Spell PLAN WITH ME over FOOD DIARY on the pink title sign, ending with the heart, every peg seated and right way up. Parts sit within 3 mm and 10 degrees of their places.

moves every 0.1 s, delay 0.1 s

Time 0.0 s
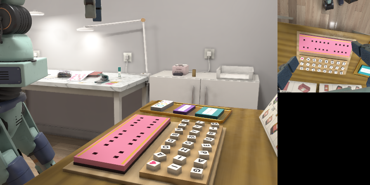C512 R473487446501600500497500600138e406395500

hold
B504497500
B515490500
B527483500
B534479500
B531480500
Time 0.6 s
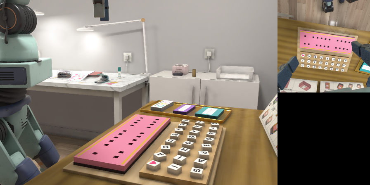C512 R481487441501600500497500600138e411395496

B520486500
hold
hold
hold
hold
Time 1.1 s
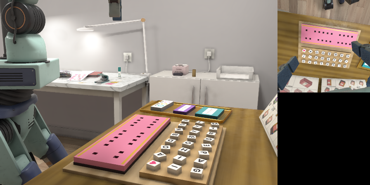C512 R488487437501600500497500600138e421395490

hold
hold
R503504499500503500460
R507509496500507501460
R515519491500514501460
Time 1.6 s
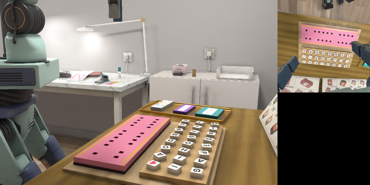C512 R488488437501600500498500600138e421396490

R523528487500521500460
R530537484500528500460
R534542482500532499460
R536546480499535499460
R536546479499535499460
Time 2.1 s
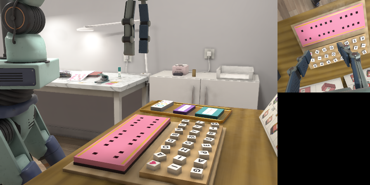C512 R504507428499600501547500588068e442403485

R536546479499535499468
R537546479499536499500
R537546480499536499500
R537545480499535499500
R536544480499534499500
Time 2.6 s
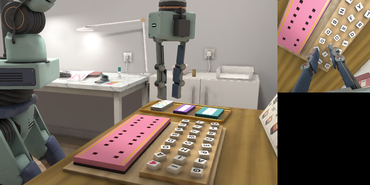C512 R524533417499600500592501539029e469423477

R535544480499534499500
R532540482499530499500
R527532486499525499500
R518521490499517498500
R510511494499509498500
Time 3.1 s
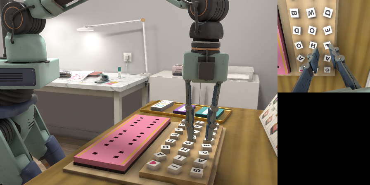C512 R540554408499600500599501486029e484451468

R504503497
R502500500500501499500
hold
hold
R500506500500495500500
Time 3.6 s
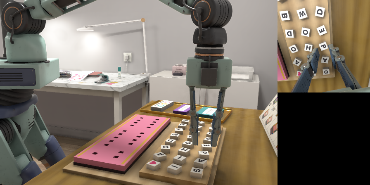C512 R542556407500600500598500480029e485455466

R501512501500491500500
R500515501500493500500
R500514501500496500500
R500512500
R500508500
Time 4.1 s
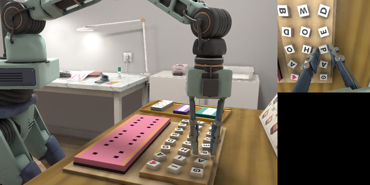C512 R542562407500600500600500490029e485458465

R500504500
hold
hold
R500500500500500500485
hold
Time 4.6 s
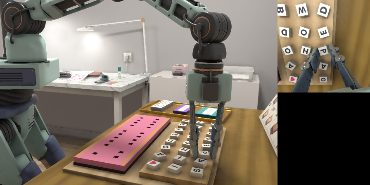C512 R542564407500600500600500490029e485459465

hold
hold
hold
hold
hold
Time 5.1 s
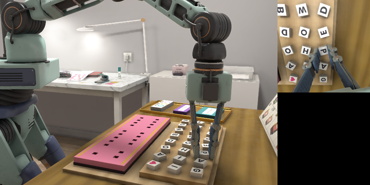C512 R542564407500600500600500490022e485459465

hold
R500496500500505500500
R500492500500509500500
R500488500500507500500
R500485501
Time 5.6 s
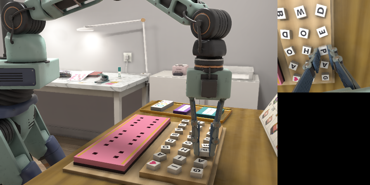C512 R542562407500600500598500482022e485458465

R499484505
R496485511
R492488523500502501500e499479524
R488492535500503501500e498474533
R485496546500503501500e495471539
